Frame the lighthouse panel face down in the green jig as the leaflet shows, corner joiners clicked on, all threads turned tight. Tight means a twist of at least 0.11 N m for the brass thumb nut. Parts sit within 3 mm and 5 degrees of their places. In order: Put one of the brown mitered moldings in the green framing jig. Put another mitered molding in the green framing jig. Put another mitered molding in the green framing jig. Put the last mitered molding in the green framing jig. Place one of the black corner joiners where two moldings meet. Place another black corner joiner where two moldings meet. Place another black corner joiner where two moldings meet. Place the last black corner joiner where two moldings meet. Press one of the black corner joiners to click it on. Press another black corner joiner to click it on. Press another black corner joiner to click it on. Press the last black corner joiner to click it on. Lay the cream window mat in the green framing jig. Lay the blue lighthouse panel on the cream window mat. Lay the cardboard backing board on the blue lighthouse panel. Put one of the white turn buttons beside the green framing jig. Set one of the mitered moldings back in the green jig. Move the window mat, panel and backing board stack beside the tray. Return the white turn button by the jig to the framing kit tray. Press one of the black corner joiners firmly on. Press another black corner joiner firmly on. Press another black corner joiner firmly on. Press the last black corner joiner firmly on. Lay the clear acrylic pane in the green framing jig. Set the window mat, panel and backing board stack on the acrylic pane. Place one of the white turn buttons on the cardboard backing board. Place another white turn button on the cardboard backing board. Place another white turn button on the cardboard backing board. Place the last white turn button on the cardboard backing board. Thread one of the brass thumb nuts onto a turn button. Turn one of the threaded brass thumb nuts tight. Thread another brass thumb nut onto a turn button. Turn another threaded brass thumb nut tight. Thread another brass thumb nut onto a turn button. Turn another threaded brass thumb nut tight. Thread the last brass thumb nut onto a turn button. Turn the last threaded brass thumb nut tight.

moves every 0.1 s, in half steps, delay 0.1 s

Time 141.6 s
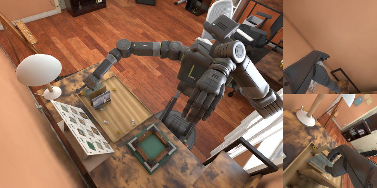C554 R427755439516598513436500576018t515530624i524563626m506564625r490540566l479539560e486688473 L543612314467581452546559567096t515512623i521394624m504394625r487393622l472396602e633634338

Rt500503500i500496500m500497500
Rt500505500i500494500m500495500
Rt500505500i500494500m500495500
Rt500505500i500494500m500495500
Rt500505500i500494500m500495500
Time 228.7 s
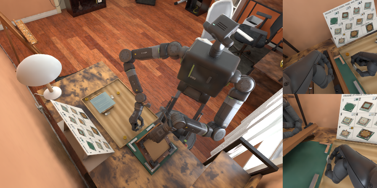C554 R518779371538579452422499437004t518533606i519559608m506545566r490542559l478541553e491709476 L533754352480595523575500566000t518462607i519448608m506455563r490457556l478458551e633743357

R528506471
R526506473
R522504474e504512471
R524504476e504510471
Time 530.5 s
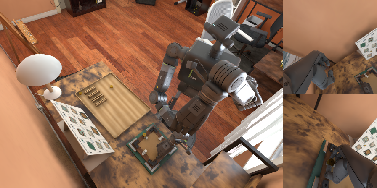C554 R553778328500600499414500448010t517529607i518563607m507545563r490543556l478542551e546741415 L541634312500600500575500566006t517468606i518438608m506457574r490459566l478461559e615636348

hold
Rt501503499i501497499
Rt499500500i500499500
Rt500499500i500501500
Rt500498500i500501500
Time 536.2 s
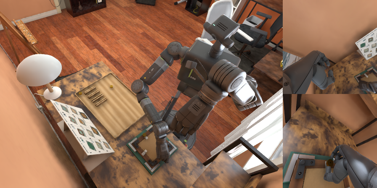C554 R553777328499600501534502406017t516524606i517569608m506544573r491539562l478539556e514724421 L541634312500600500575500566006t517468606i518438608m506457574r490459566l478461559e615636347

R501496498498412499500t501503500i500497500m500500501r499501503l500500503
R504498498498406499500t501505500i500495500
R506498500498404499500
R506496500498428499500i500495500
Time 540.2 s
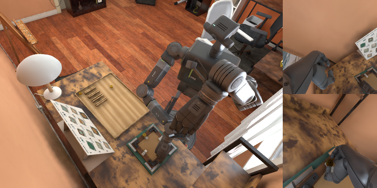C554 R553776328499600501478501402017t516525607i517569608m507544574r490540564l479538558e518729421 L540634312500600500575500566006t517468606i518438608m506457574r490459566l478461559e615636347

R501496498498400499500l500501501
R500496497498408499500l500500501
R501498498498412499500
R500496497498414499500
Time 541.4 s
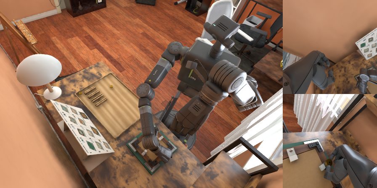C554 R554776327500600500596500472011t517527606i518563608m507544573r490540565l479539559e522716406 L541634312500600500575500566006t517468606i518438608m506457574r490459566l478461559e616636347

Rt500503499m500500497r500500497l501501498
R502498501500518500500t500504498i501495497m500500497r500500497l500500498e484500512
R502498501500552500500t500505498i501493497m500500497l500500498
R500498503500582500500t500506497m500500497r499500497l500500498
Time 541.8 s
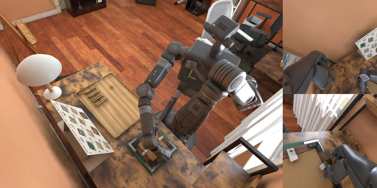C554 R553776327500600500594500465010t517529606i518563607m507544569r491540561l479540555e519716409 L541634312500600500575500566006t517468606i518438608m506457574r490459566l478461559e616636347

R502498504500590500500t501507497i502492497m500500497l500501498
R502498504498588499500t501508496i502491496m500500497r500501497l500501498e466514548
R503498503498586499500m500500497l500501498
R505498504500586500500t502511495i501488495m500501498
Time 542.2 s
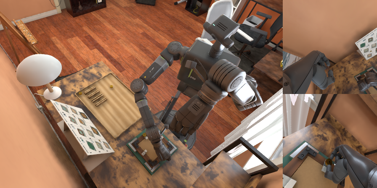C554 R553776328499600501563501422009t517529607i518563607m507544565r490541558l478541553e512718417 L540634312500600500575500566006t517468606i518438608m506457574r490459566l478461559e616636347

R506498502500584500500m500501498r500501499l500501499
R504498501500592500500
R504500501500604500500
R504500501500614500500t503511495r499501499
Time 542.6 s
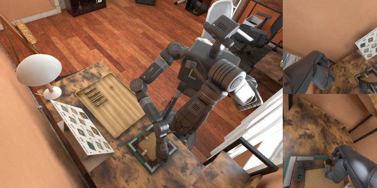C554 R553776328500600501499501400010t516529607i518563608m507545563r490542556l478542551e515726421 L540634312500600500575500566006t517468606i518438608m506457574r490459566l478461559e616636347

R504500501499616502500
R504500501500616503500e589530450
R504500501502614501500t503510495i502490495
R503500500502584501500t501505498i501495498 L503498500
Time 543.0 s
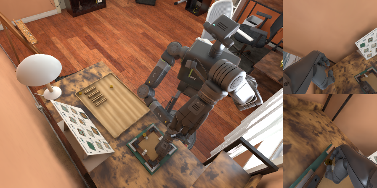C554 R553776329501600500436500423010t516529607i518563608m507545562r490543556l478542551e527732416 L541634312500600500575500566006t517468606i518438608m506457574r490459566l478461559e615636347

R503500500502540501500t500499500i500500501
Ri500501500
R500500500502502501500t501498500i500502500
Rt501497500i500502499
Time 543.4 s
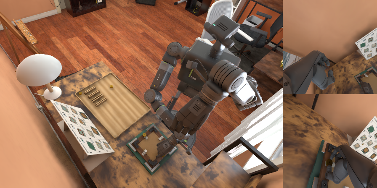C554 R553776329501600499412500452011t515528607i518564608m507545562r490543556l478542551e536733410 L541634312500600500575500566006t517468606i518438608m506457574r490459566l478461559e615636348

Rt500495501i499504500
Rt499496500
Rt500499499i499503500m500499505r500499502l500500502
R500498503t501501499i500501500m500498507r500498506l501498505
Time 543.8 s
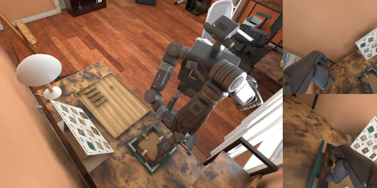C554 R553776328500600500412500452018t515523607i517568608m507545563r490543556l478542551e537733410 L541634312500600500575500566006t517468606i518438608m506457574r490459566l478461559e615636348

Rm500498507r500499504l501497505
R500498503500468500500t501501500m500500506r500500502l501498504
R500498500500426500500m500501505r500500502l500500503e433490534
R497498500500396500500l500500502
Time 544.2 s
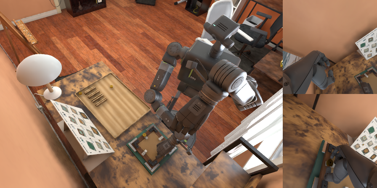C554 R554776328500600500419500441017t516524607i517569608m507543572r490541561l479539557e531732413 L541634312500600500575500566006t517468606i518438608m506457574r490459566l478461559e615636347

R497496500500386500500r500500502l500500502
R499498502498384499500r500500502e419464541
R502496501498386499500r500500502
R503496500498394499500r500500502l501500501
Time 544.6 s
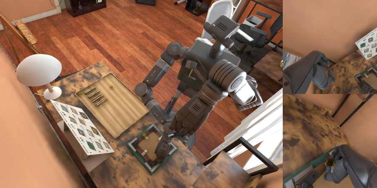C554 R553776328500600501475501403017t516525607i517569608m507544574r490541564l478539559e519728420 L541634312500600500575500566006t517468606i518438608m506457574r490459566l478461559e615636347

R501496498498404499500
R500496497498414499500r500499501
R500496497498418499500e493462475
R501496498498418499500
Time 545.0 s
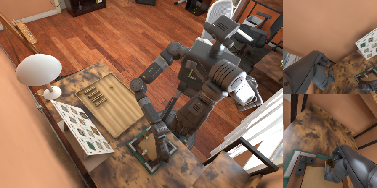C554 R553777328499600501547502412017t517525607i517569608m507544574r490540566l479539560e511717418 L541634312500600500575500566006t517468606i518438608m506457574r490459566l478461559e615636347

R501496498498416499500t501504500i501496500
R504496498498410499500t501505500i501495500
R506496500498408499500i501495500
R507496501498436499500t500500499i500495500
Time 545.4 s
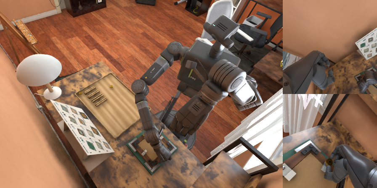C554 R553776328500600500588500453011t517528607i518565608m507544574r490540566l479539560e518715409 L541634312500600500575500566006t517468606i518438608m506457574r490459566l478461559e615636348

R504496501500470500500i500498499
Rt500505497i501495496m500500498r500501498l500500498
R500498503t500508497i501494496m500500497r500500497
Rt500504499i500497499m500500497r500500497l501500497
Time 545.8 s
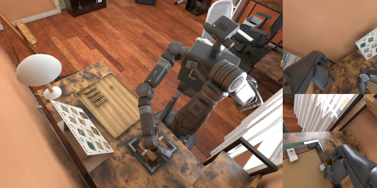C554 R554776327500600500596500473010t517528606i518563607m507544573r490540565l479539559e522714406 L541634312500600500575500566006t517468606i518438608m506457574r490459566l478461559e615636348

R500498503500518500500t500503499m500500497r500500497
R499500502500552500500i501496498m500500497r500500497l501501497
R500500503500582500500m500500497r500500497e444506555
R500500503500588500500m500500497r500500497l500500498e453508554
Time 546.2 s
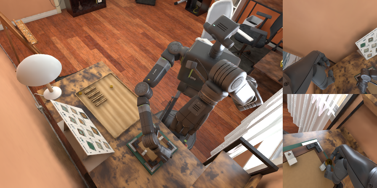C554 R553776327500600500591500459010t517529606i518563608m507544569r490540561l479540556e518715409 L541634312500600500575500566006t517468606i518438608m506457574r490459566l478461559e615636347

R502498504498584499500t501504498i501495498m500500497r500501497l500500498
R503500503498580499500t501505497i501493497m500500497l500500498
R503500503500580500500t501506497i501492497m500500497r500501498l500501498
R503500503500580500500t501507496i501491496m500501498
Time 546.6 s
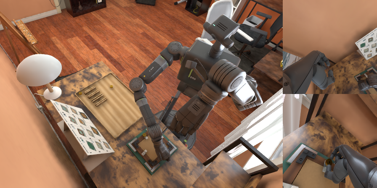C554 R553776328500600500547501412010t517529606i518564607m507544565r490541558l479540553e510717419 L540634312500600500575500566006t517468606i518438608m506457574r490459566l478461559e615636347

R505500504500586500500t501508496m500501498r500501499l500501499
R506500502500600500500l500501499
R504500501500610500500i502490496r499501499
R504500501499616502500r499501499
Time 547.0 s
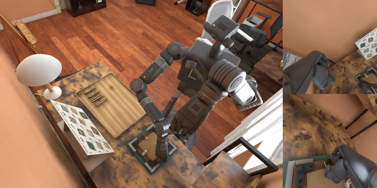C554 R553776328500600501486501401010t517529606i518564607m507545563r490542556l478542551e516725419 L540634312500600500575500566006t517468606i518438608m506457574r490459566l478461559e615636347

R504500501499616502500e585534455
R504500501502618501500
R504500501502596501500t501505498i501495498
R503500500502554501500t500501500i500499500
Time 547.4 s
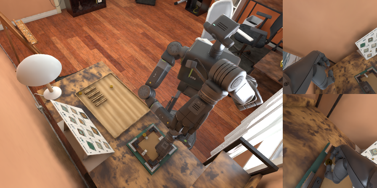C554 R553776329501600500426500433010t517529607i518563607m507545563r490543556l478542551e528730413 L541634312500600500575500566006t517468606i518438608m506457574r490459566l478461559e615636347

Rt501499500i500501500
R500500500502504501500t501498500i500502500
Rt501497501i500502500
Rt500496501i499503500
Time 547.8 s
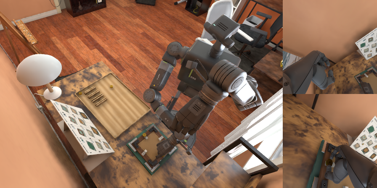C554 R553776329500600500412500452012t517528607i518565608m507545563r490543556l478542551e535731409 L541634312500600500575500566006t517468606i518438608m506457574r490459566l478461559e615636347

Rt500496501
Rt500498499i500502500m500499502r500499502l500499501
R500498503t500500499i500501500m500499506r500499504l500498504
Ri500501500m500500507r501497505l501497504
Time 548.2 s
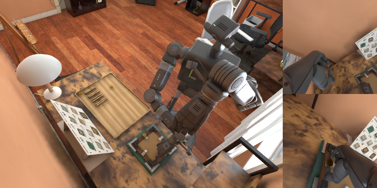C554 R553776329500600500412500452017t517524607i517568608m507544564r490542557l478541552e535731409 L541634312500600500575500566006t517468606i518438608m506457574r490459566l478461559e615636347

R500498503500480500500m500500506r500499506l501499505
R500498500500438500500m499500505e444492528
R498498499499404502500m499499504r500501503l500501503
R497498500499388502500m500500503r500500502l500500502
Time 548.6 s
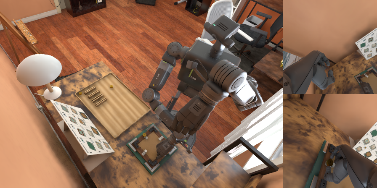C554 R553776328500600500421500438017t517524607i517569608m506544571r490540563l478539557e531730412 L541634312500600500575500566006t517468606i518438608m506457574r490459566l478461559e615636347

R500498503498384499500r500500502e417464544
R500496500498386499500
R500496500498392499500l501500501
R501496498498402499500
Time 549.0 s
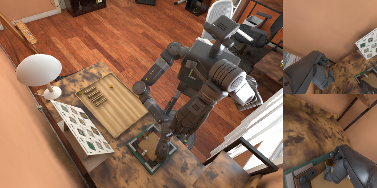C554 R553776328499600501487501401017t517524607i517569608m506544574r490540565l478539559e515724420 L540634312500600500575500566006t517468606i518438608m506457574r490459566l478461559e615636347

R501496498498412499500
R501496498498420499500e491460476
R500496500500422500500
R501496498500422500500t501501500i500499500
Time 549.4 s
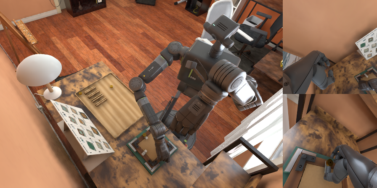C554 R553777328499600500549501413017t517524607i517569608m506544574r490541566l479539560e510715418 L541634312500600500575500566006t517468606i518438608m506457574r490459566l478461559e615636347

R504498498501416498500t501505500i501495500
R503498500498410499500
R504496501498418499500t500504500i500495500
R504496501498450499500t500498499i500499499
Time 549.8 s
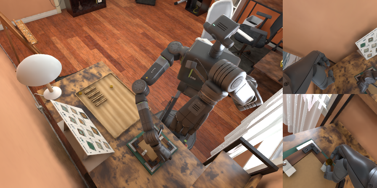C554 R553776328500600500591500459011t518528607i518565608m506544574r490541566l479539560e519714408 L541634312500600500575500566006t517468606i518438608m506457574r490459566l478461559e615636347

Rt500502498i501496498m500500498r500500499l500500499
Rt500508496i501492496m500500497r500500497l500500497
Rt500510496i501491496m500500497
Rm500500497r500500497l501500497
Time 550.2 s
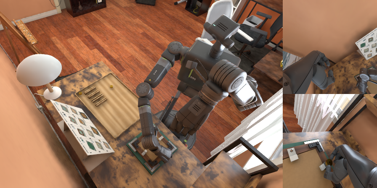C554 R554776328501600500596499473010t518528606i518563607m506544572r490541564l479539558e521713406 L541634312500600500575500566006t517468606i518438608m506457574r490459566l478461559e616636347

R502498501t501511496i502489496m500500497r500500497
R502498501500514500500m500500497l501501498
R502498501500550500500i502489495m500500497r500500497l500500498
R499500502502580501500e443502554
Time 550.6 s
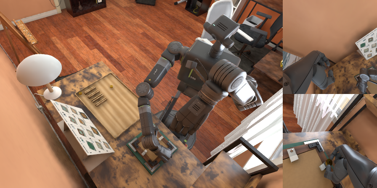C554 R554776327500600500595500470010t518529607i518563608m507544568r490540561l479540555e520713406 L541634312500600500575500566006t517468606i518438608m506457574r490459566l478461559e615636347

R499500504500588500500m500500497r500501497l500500498
R500500503500584500500e462498541
R500500503498580499500m500500497r500501498l500501498
R503500503498578499500
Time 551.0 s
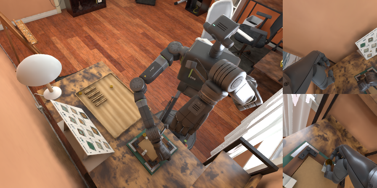C554 R553776328499600501559501420010t518529607i518563608m507544565r490541558l479540553e509714417 L541634312500600500575500566006t517468606i518438608m506457574r490459566l478461559e615636347

R503500503500578500500
R503500503501582498500m500501499r499501499l500501499
R503500503500596500500
R503500503500608500500
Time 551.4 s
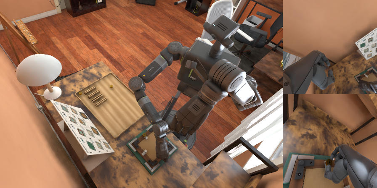C554 R553776328500600501508501400010t517529607i518563608m507545563r490542556l478541551e511719419 L540634312500600500575500566006t517468606i518438608m506457574r490459566l478461559e615636347

R503500503500614500500
R503500503500614500500
R504500501502616501500e591526447
R504500501502602501500t501507497i501493497r500501500
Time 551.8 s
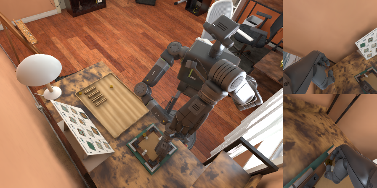C554 R553776329501600499436500423010t517529607i518563608m507545562r490542556l478541551e526728413 L541634312500600500575500566006t517468606i518438608m506457574r490459566l478461559e615636347

R504500501503562503500t500502499i500498499r500501500
R502502501503526503500t500499500i500501500r500499500
Rt501498500i500501500r500499500
Rt501497500i500502500
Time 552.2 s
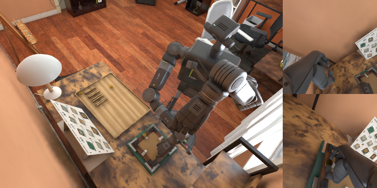C554 R553776328500600499412500452011t516529607i518564608m507545562r490542556l478541551e533728408 L541634312500600500575500566006t517468606i518438608m506457574r490459566l478461559e615636347

Rt501497500i500503500
Rt500496500i500504500
Rt500498500m500499503r500499502l500499502
Rm500499506r500499504l500499503
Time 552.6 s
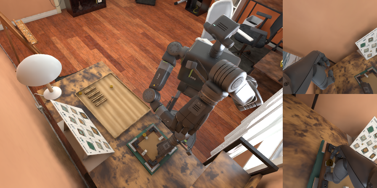C554 R553776328500600500412500452017t517524607i518568608m507545563r490542556l478541551e533728408 L541634312500600500575500566006t517468606i518438608m506457574r490459566l478461559e615636347

Rt500501500i499501500m500500507l501498506
R500498503500486500500m500500506r500499506
R499498502500448500500t500501499m500500505l500500503
R497496500500410500500m500499504r500500504l500500502e421484542
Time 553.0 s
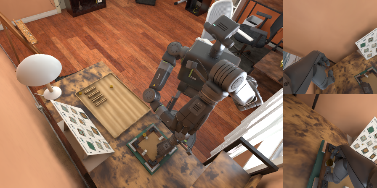C554 R553776328500600500416500446017t517524607i517569608m507544571r490540562l478539557e530728410 L541634312500600500575500566006t517468606i518438608m506457574r490459566l478461559e615636347

R499496502498390499500r500500502
R500496500498386499500r500500502l501500502e415464545
R502498501498386499500
R501496498500390500500
